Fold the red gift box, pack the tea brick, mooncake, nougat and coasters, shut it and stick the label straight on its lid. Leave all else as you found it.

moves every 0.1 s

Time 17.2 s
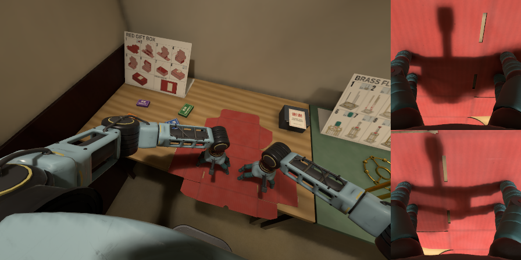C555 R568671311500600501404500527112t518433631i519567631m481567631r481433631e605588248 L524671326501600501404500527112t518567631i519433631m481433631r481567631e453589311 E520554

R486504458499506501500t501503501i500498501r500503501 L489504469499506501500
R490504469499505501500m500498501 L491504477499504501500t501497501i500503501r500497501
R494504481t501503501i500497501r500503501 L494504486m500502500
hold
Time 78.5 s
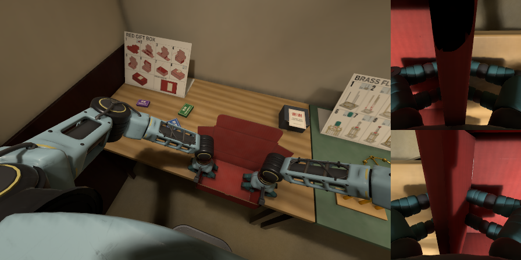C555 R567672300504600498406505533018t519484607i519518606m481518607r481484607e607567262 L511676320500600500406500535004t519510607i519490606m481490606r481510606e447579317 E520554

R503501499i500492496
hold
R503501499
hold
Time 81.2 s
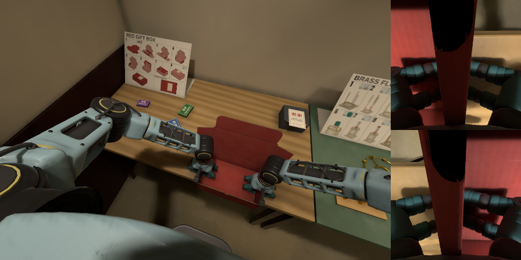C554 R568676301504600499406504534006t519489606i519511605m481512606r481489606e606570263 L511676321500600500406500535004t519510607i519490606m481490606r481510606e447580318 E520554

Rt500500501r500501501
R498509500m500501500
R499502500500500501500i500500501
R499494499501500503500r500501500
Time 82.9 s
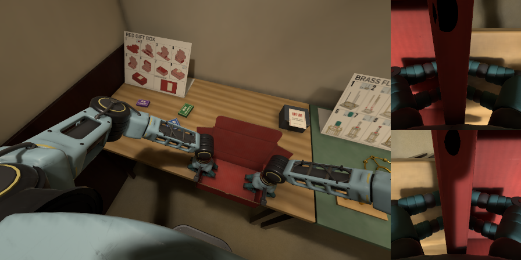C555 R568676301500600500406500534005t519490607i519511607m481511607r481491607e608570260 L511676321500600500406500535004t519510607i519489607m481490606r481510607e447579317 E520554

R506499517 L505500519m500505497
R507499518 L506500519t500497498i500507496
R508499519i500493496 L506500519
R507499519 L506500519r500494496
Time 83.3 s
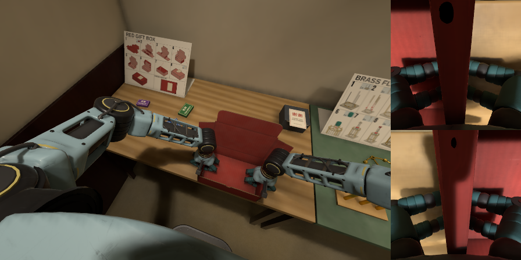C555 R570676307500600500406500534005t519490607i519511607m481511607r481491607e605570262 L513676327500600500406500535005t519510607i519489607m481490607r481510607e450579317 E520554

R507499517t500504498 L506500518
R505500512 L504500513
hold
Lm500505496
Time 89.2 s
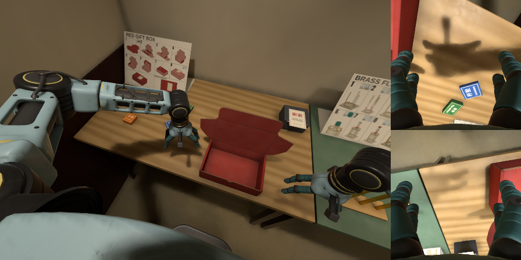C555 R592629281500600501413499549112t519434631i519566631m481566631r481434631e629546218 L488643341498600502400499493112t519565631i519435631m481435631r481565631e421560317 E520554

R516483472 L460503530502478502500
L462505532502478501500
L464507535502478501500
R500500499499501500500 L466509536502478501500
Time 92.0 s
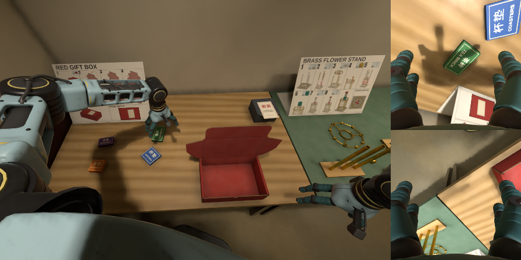C555 R596625274499600500415499553112t519434631i519566631m481566631r481434631e628548208 L466647363494600504415497447112t519565631i519435631m481435631r481565631e415561315 E520554

hold
L495501503500492500500
L493500505501485501500
L491499506502479501500
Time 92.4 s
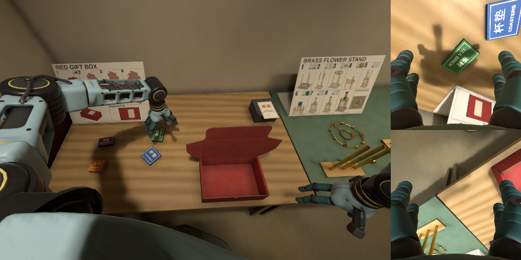C555 R597625274499600500415500552112t519434631i519566631m481566631r481434631e629547207 L465648363494600503419497441112t519565631i519435631m481435631r481565631e416561314 E520554

L491499506502477501500
L490499506502477501500
L490500507502477501500
L490500507502477501500
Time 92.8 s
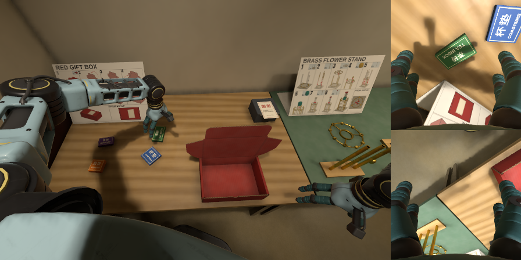C555 R596625274499600500415499553112t519434631i519566631m481566631r481434631e629547208 L462648366492600503438498422112t519565631i519435631m481435631r481565631e416562314 E520554

L490500507502476501500
L490499507502476501500
L490499507502476501500
L490499507502477501500
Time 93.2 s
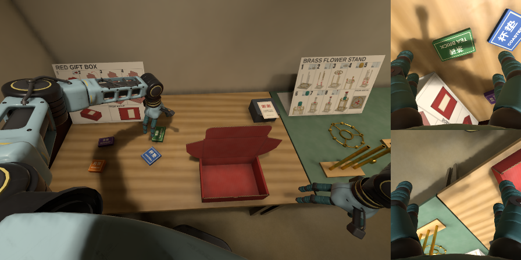C555 R597625274499600500415499553112t519434631i519566631m481566631r481434631e629547207 L459648368490599503459498409112t519565631i519435631m481435631r481565631e417563315 E520554

L491500506502478501500
L493500504501484501500e504498503
hold
hold
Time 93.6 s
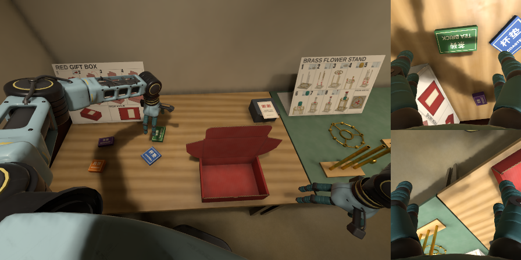C555 R597625274499600500415499553112t519434631i519566631m481566631r481434631e629547207 L456648370489599502481500402112t519565631i519435631m481435631r481565631e418562315 E520554

hold
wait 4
L501499499
hold
hold
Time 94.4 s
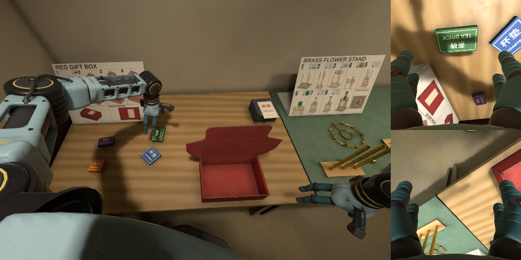C555 R597625274499600500415499553112t519434631i519566631m481566631r481434631e629547207 L456647370488599502482500402112t519565631i519435631m481435631r481565631e418562315 E520554

hold
hold
L499512499500498500500t500498501i500503501m500504501r500496501
L499525498500495500500t500493502i500510503m500511503r500489503
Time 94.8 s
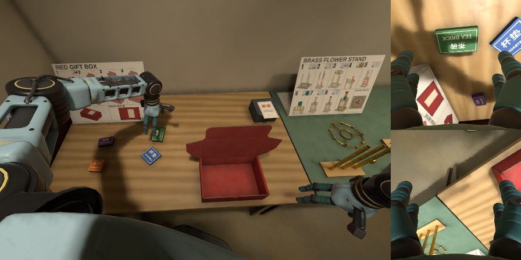C555 R597625274499600500415499553112t519434631i519566631m481566631r481434631e629547208 L456649370488599501483499401112t519564632i519436632m481436631r481564631e418562315 E520554

L498535497500493500500t500498500i500504501m500504501r500496501
L498536497501493500500t500493502i500511503m500511503r500489503
L499533497501495500500t500501500i500500499m500501500r500499500
L499529497501496500500t500502499i500496498m500496498r500504498
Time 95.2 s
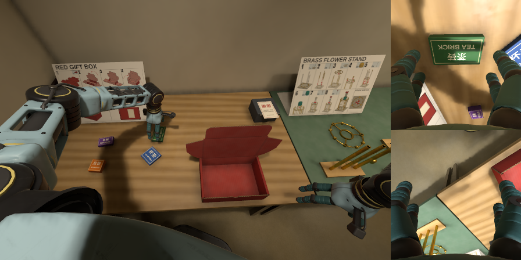C555 R596625274499600500415499553112t519434631i519566631m481566631r481434631e629547207 L456661370488599501490500400100t519559633i519443633m481444633r481556633e422568316 E520554

L499524497
L500520498
L500518498
L500516499
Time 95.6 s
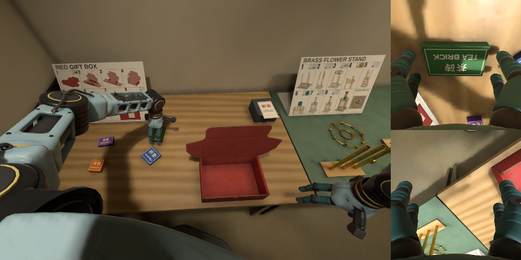C555 R597625274499600500415499553112t519434631i519566631m481566631r481434631e629547207 L456669369488599501492500400108t519562631i519438631m481438631r481562631e425572315 E520554

L499511499
hold
hold
L500500499
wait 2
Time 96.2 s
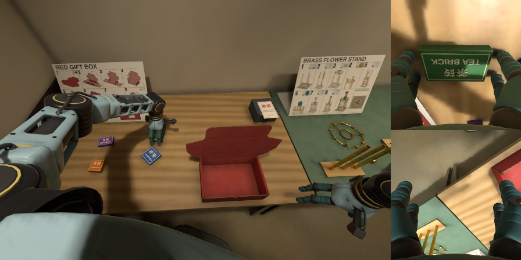C555 R596625274499600500415499553112t519434631i519566631m481566631r481434631e629547207 L456671369488599501492500400109t519562631i519438631m481438631r481562631e427574315 E520554

Lt500496500i500505500m500506500r500495500
hold
Lt500496500r500495500
Lt500496500i500504500m500505500r500495500
Lt500496500i500504500m500505500r500495500
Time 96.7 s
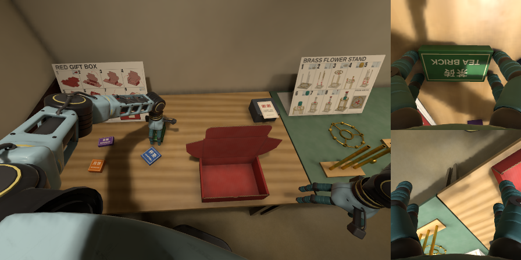C555 R596625274499600500415499553112t519434631i519566631m481566631r481434631e629547207 L456671369488599501492500400100t519558631i519442631m481443631r481557631e427574315 E520554

Lt500496500i500504500m500505500r500495500
Lt500496500i500504500m500505500r500495500
Lt500496500i500504500m500505500r500495500
Lt500496500i500504500m500501500r500499500
Lt500496500i500504500
Lt500499500i500502500m500505501r500496501
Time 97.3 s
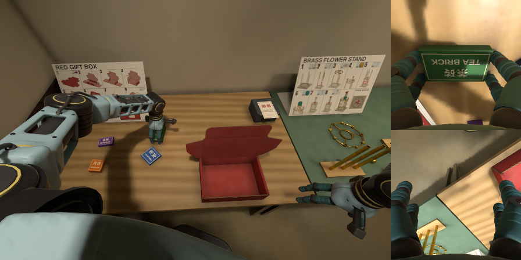C555 R596625274499600500415499553112t519434631i519566631m481566631r481434631e629547207 L456671369488599501492500400087t519551631i519448631m481449631r481551631e427574315 E520554

Lt500496500i500508501m500511501r500489501
Lt500492501i500514501m500517501r500484501
Lt500491501i500515501m500517501r500484501
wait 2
L500486497
L501471495
L502455490500504500500e476474499
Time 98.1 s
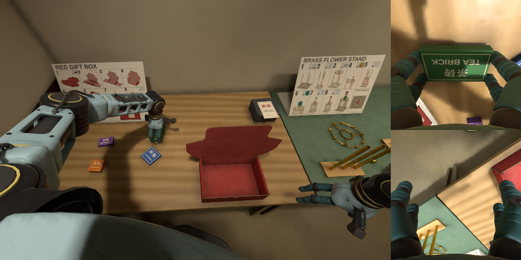C555 R596625274499600500415499553112t519434631i519566631m481566631r481434631e628547207 L456667369488599501492500400085t519551631i519449631m481450631r481551631e424572315 E520554

L503445485500509500500e471468497
L504438480500513500500
L505435476499515500500
L506434472499516500500
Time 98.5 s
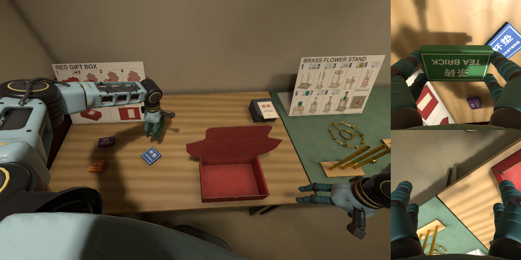C555 R596625274499600500415499553112t519434631i519566631m481566631r481434631e629547207 L457648363489599503479501402085t519551631i519449631m481450631r481551631e414561313 E520554

L507434471499517500500
L508435469499517500500
L509437467499517501500
L513440463499517501500
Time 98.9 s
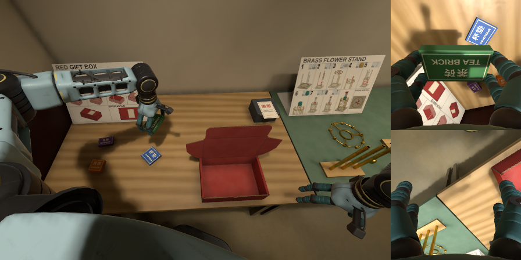C555 R597625274499600500415499553112t519434631i519566631m481566631r481434631e629547208 L460629355490599505463501407085t519551631i519449631m481450631r481551631e405554308 E520554

L517444459499517501500
L522453453499517500500
L528462448499517500500e502490502
L533476445499517500500e508491508
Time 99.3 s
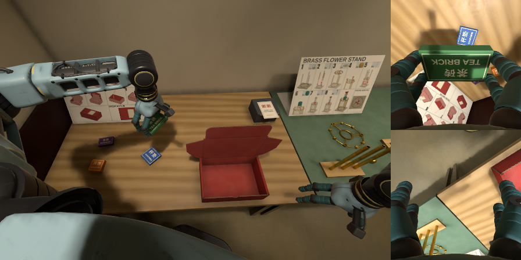C555 R597625274499600500415499553112t519434631i519566631m481566631r481434631e629547208 L466611341490599507445501416085t519551631i519449631m481450631r481551631e402550306 E520554

L538489443499517500500
L541502444499517500500
L542512445499517500500
L543520447499517500500
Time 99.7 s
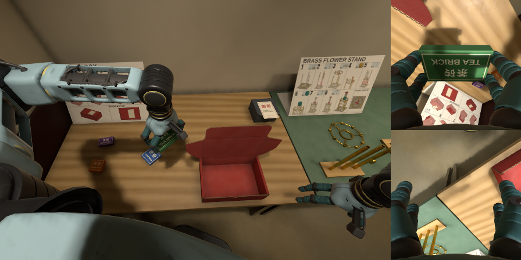C555 R597625274499600500415500553112t519434631i519566631m481566631r481434631e629547208 L479608323491599509430501428085t519551631i519449631m481450631r481551631e409550312 E520554

L545526450499517500500
L548528455499517499500
L551530460500517499500e562518523
L555531469500517499500
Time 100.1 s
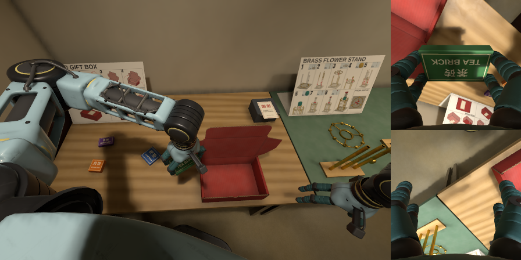C555 R597625274499600500415500553112t519434631i519566631m481566631r481434631e629547208 L496618306493599510416500445085t519551631i519449631m481450631r481551631e427556321 E520554

L559531478500517499500
L561530491499517499500
L562529503499517499500
L560527516500517499500
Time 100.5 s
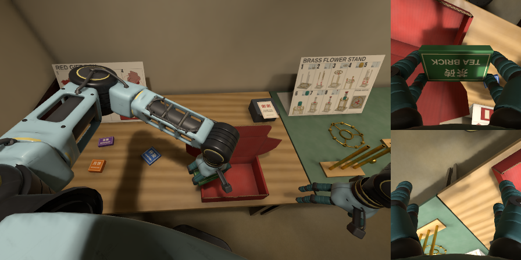C555 R596625274499600500415499553112t519434631i519566631m481566631r481434631e628547208 L516628302494599511407499463085t519551631i519449631m481450631r481551631e449562323 E520554

L558526526500517499500
L555528531500517498500
L552532533500517498500
L546539531501516498500e541515485
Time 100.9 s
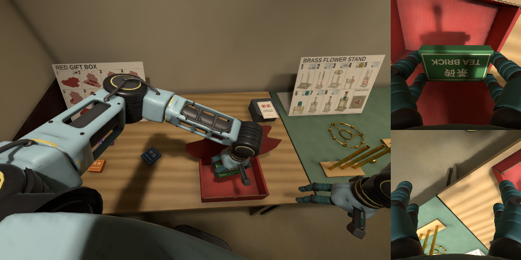C555 R596625274499600500415499553112t519434631i519566631m481566631r481434631e628547208 L535638311497599511402499481085t519551631i519449631m481450631r481551631e464566321 E520554

L539545528501515498500e538516483
L530548521
L521547516501506498500
L513542510
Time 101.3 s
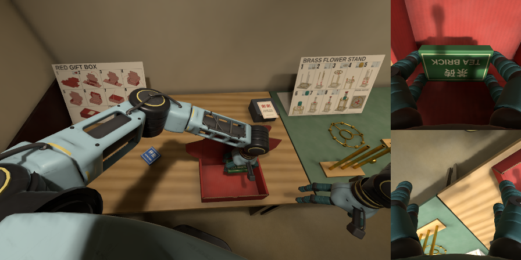C555 R596625274499600500415499553112t519434631i519566631m481566631r481434631e628547208 L546652319498599511400499493085t519551631i519449631m481450631r481551631e475572314 E520554

L508537506501501499500
L504531503
L502526502
L500520501
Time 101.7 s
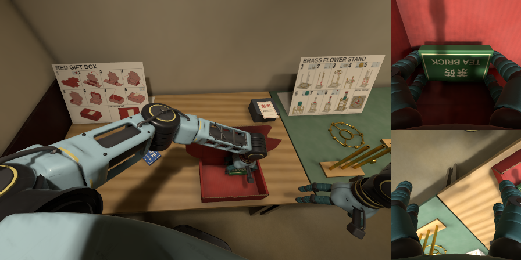C555 R596625274499600500415499553112t519434631i519566631m481566631r481434631e628547208 L549665321499599511400500495085t519551631i519449631m481450631r481551631e480578309 E520554

L500516500
L499510500
hold
hold
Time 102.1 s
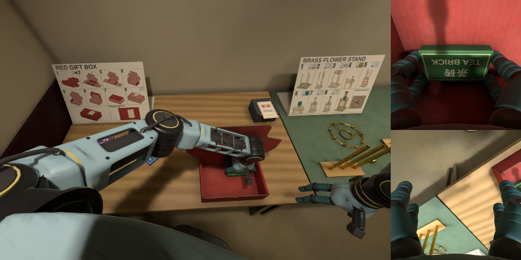C555 R596625274499600500415499553112t519434631i519566631m481566631r481434631e628547208 L549670321499599512400500495085t519551631i519449631m481450631r481551631e481580307 E520554

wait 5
L498499499
hold
hold
hold
Lt500494501i500510501m500512501r500489501
Lt500498500i500503500m500504500r500496500
Lt500501500i500499500m500499500r500501500
Lt500503500i500497500m500497500r500503500
Lt500505500i500495500m500495500r500505500
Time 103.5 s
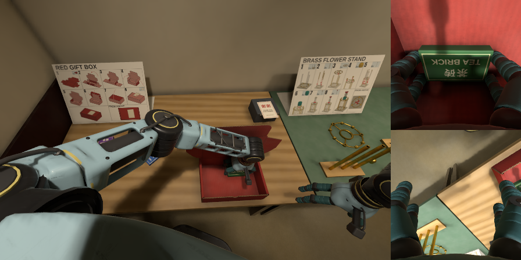C555 R596625274499600500415499553112t519434631i519566631m481566631r481434631e628547208 L549670321499599512400500495089t519552631i519447631m481448631r481552631e481580307 E520554

hold
Li500498500
Li500499500
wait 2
L499497500
L498485500
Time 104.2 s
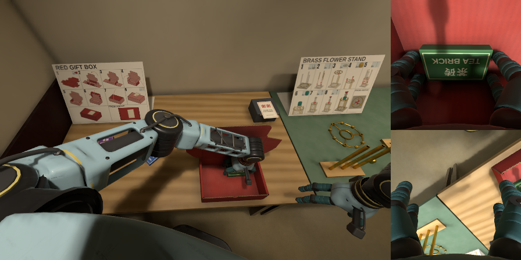C555 R596625274499600500415499553112t519434631i519566631m481566631r481434631e628547208 L549670321499599512400500495096t519556631i519444631m481444631r481556631e481580307 E520554

L495471499
L489457498e482477522
L482449496e475472526
L471447493
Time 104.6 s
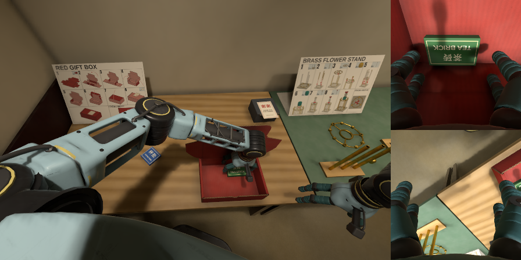C555 R596625274499600500415499553112t519434631i519566631m481566631r481434631e628547208 L547658321500599512400501495096t519556631i519444631m481444631r481556631e475574314 E520554

L459451491
L448459488499501501500
L440469486498501501500
L435480485498501501500
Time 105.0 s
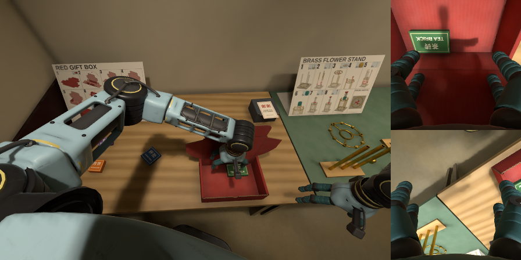C555 R596625274499600500415499553112t519434631i519566631m481566631r481434631e628547208 L532643317500599512400501496096t519556631i519444631m481444631r481556631e459566321 E520554

L432488485498501501500e438486506
L431495485498502501500
L430500485497502501500
L430503486
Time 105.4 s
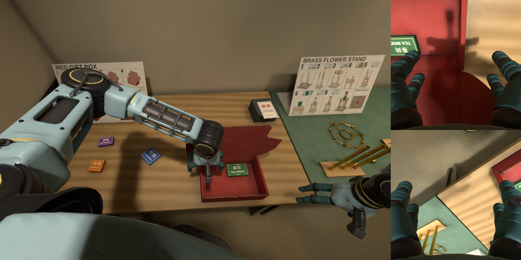C555 R596625274499600500415499553112t519434631i519566631m481566631r481434631e628547208 L510640313501599510400501498096t519556631i519444631m481444631r481556631e438562322 E520554

L429504488498501501500
L429504492498501501500
L429503497498501501500
L430503504498501501500e436484462
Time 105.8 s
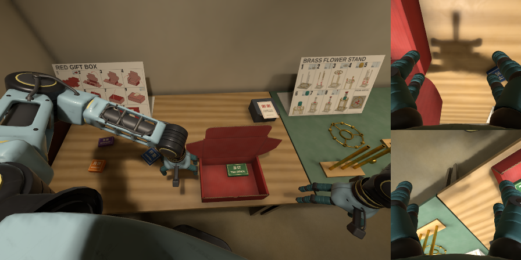C555 R597625274499600500415499553112t519434631i519566631m481566631r481434631e628548208 L487641310501600508400501499096t519556631i519444631m481444631r481556631e415559314 E520554

L432503512498502501500e443483458
L438502525498502501500
L443501535498501501500
L443501538498501501500
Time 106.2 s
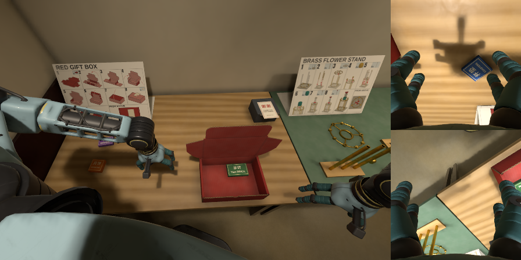C555 R597625274499600500415499553112t519434631i519566631m481566631r481434631e629547208 L468642316501600506400501501096t519556631i519444631m481444631r481556631e398554301 E520554

L441501535
L437502526499501501500
L433503517499502501500
L431505510
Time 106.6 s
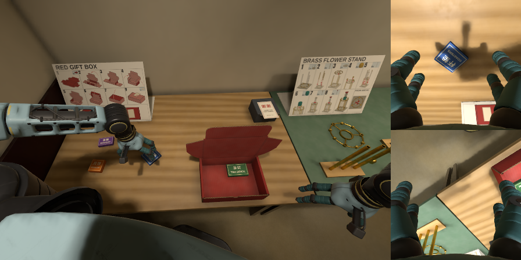C555 R597625274499600500415499553112t519434631i519566631m481566631r481434631e629547208 L445643327501600504400500503096t519556631i519444631m481444631r481556631e389552288 E520554

L431505505499502500500
L431505501499501500500
L431505499499501501500e490495465
L431506496498501501500e492498469
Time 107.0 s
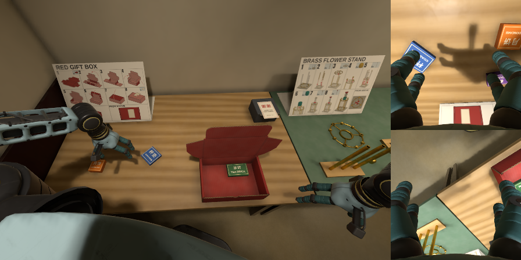C555 R597625274499600500415499553112t519434631i519566631m481566631r481434631e629547208 L422645329501600502400501504096t519556631i519444631m481444631r481556631e384549275 E520554

L431506495498502501500
L431506493
L435505493499502501500
L454504494
